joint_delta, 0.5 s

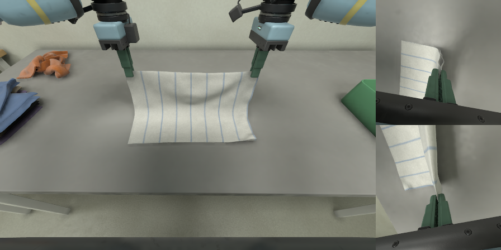R joints 144 27 -97 70 -70 102 -46, 599 -192 150, -11 0 -99, 99 0 -11, 3. L joints 143 24 -95 68 109 -103 -45, 600 167 151, -12 0 -99, 99 -1 -12, 3. Torso joints 278. Base. Head 0 52. Camera 228 0 372, 62 0 -78, 0 -100 0

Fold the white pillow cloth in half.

R448460486412451444442499 L450460485410449555438501 T499 B500500500
